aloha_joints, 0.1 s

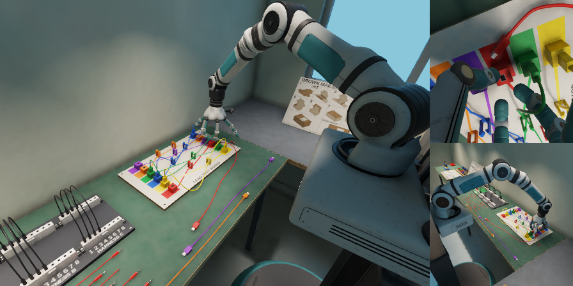R joints 28 62 74 6 51 -132, 619 -267 825, -5 12 -99, -18 98 13, 31, tips 0 -16 146, 111 -36 130, 14 19 147, -18 25 146, -110 -36 130. Torso joints 735. Base. Camera 162 532 1367, 41 -74 -54, -85 -52 7
[0.481, 1.076, 1.284, 0.112, 0.883, -2.307, 0.19, 0.000, -0.016, 0.146, 0.111, -0.036, 0.130, 0.014, 0.019, 0.147, -0.018, 0.025, 0.146, -0.110, -0.036, 0.130, 0.735, 0.000, 0.000, 0.000]

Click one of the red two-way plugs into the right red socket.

[0.439, 0.993, 1.420, 0.008, 0.727, -2.202, 0.19, 0.000, -0.017, 0.146, 0.113, -0.037, 0.129, 0.013, 0.018, 0.146, -0.018, 0.025, 0.147, -0.111, -0.036, 0.129, 0.735, 0.000, 0.000, 0.000]
